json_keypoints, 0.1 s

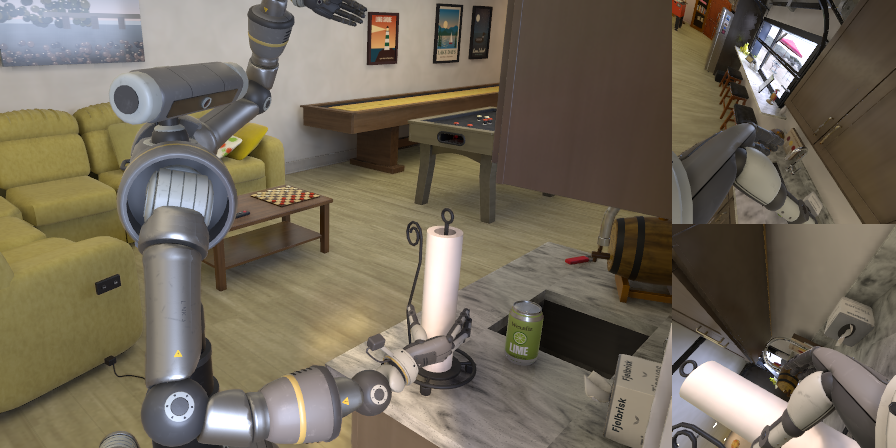R 500 -311 178, 46 81 37, 87 -50 2, 81, tips 12 -10 103, 18 89 104, 3 89 106, -11 90 102, -24 88 86. L 465 184 713, 22 -93 -29, -94 -28 17, 81, tips 13 10 103, 18 -89 104, 3 -89 105, -11 -90 102, -24 -88 86. Camera 74 -1118 664, 26 91 -33, 96 -27 1
{"right": {"points": [445.0, -407.6, 132.8, 456.3, -285.6, 176.5, 543.4, -335.8, 178.6], "thumb": [12.4, -10.5, 103.2], "index": [17.8, 89.1, 104.2], "middle": [3.2, 89.3, 105.6], "ring": [-10.6, 90.2, 102.5], "little": [-23.7, 87.8, 85.8]}, "left": {"points": [438.6, 295.3, 748.4, 417.9, 169.6, 721.9, 512.9, 197.9, 704.4], "thumb": [12.6, 10.3, 103.3], "index": [17.8, -89.0, 104.3], "middle": [3.3, -89.5, 105.3], "ring": [-10.6, -90.1, 102.1], "little": [-23.6, -87.9, 85.7]}}

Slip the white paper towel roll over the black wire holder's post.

{"right": {"points": [427.4, -440.0, 142.5, 438.7, -318.2, 186.5, 525.4, -368.1, 188.5], "thumb": [12.5, -10.4, 103.2], "index": [17.7, 89.3, 104.5], "middle": [3.2, 89.6, 105.5], "ring": [-10.5, 90.1, 102.5], "little": [-23.6, 87.2, 86.1]}, "left": {"points": [438.5, 295.1, 748.4, 417.9, 169.4, 721.9, 512.8, 197.8, 704.5]}}
